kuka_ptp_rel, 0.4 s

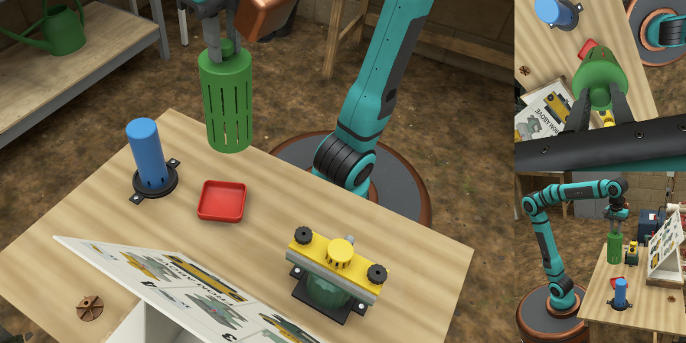R joints 20 -16 93 1 104 -94, 435 -134 350, 0 1 -100, -96 27 0, 27. Camera 879 164 695, -57 -31 -76, -49 87 1

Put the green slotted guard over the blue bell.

PTP_REL {A1 9.35, A2 7.54, A3 -8.32, A4 0.00, A5 0.75, A6 -9.35}
GRIP(17.9)
